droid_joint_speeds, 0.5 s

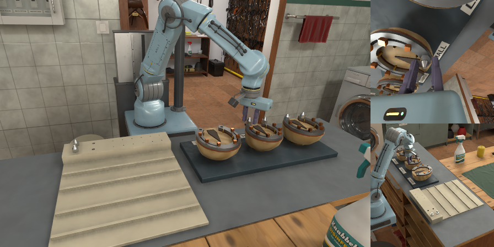R joints -11 29 33 101 -35 65 -93, 464 282 122, -1 1 -100, -81 -59 0, 28. Torso joints 437. Base. Camera 1159 -196 486, -85 30 -44, 31 95 3

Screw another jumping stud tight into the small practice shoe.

[0.28, 0.15, 0.41, -0.06, -0.34, 0.14, -1.83, 0.61, 0.000, 0.000, 0.000, 0.000]
